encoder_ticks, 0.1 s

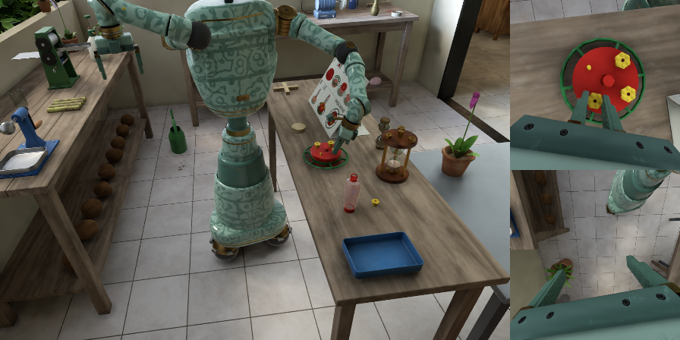R joints 103 -14 65 112 12 145 19, 307 -453 446, 0 0 -100, 0 100 0, 110. L joints 69 42 -91 64 -103 85 -132, 481 288 61, -19 -28 -94, -83 56 0, 23. Torso joints 438. Base. Camera 1543 -360 845, -78 22 -58, 31 95 -5
3214,1884,2786,3325,2189,3694,2263,110,2833,2523,1012,2774,877,3016,549,23,438,0,0,2048

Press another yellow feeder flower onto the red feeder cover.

3213,1882,2786,3322,2189,3696,2266,110,2820,2509,1012,2746,882,3007,535,0,437,0,0,2048
